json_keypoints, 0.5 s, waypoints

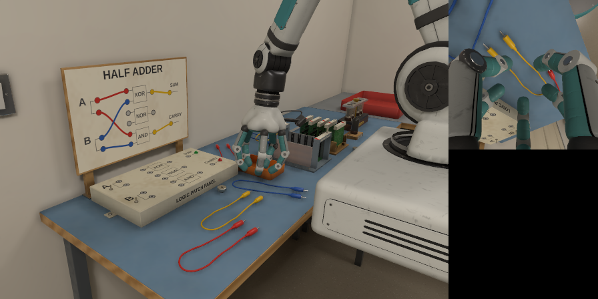R 420 -74 113, 1 14 -99, 2 99 14, 53, tips 0 -35 147, 33 -11 146, 20 28 147, -20 28 147, -33 -11 146. Base. Camera 24 591 440, 56 -75 -35, -80 -61 1
{"arm": {"points": [419.5, -91.1, 231.7, 419.4, -110.0, 107.6, 420.9, -37.6, 118.2], "thumb": [0.0, -35.2, 146.8], "index": [32.9, -10.7, 146.2], "middle": [20.1, 28.2, 146.5], "ring": [-19.9, 27.6, 146.7], "little": [-32.9, -10.7, 146.2]}, "base": [0.0, 0.0, 0.000]}

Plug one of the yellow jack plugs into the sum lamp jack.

{"arm": {"points": [419.6, -91.3, 205.3, 419.6, -110.6, 81.3, 421.1, -37.5, 91.9], "thumb": [0.0, -35.1, 146.9], "index": [33.2, -10.8, 146.5], "middle": [20.2, 28.8, 146.8], "ring": [-20.2, 28.1, 146.8], "little": [-33.2, -10.8, 146.5]}, "base": [0.0, -0.1, 0.000]}
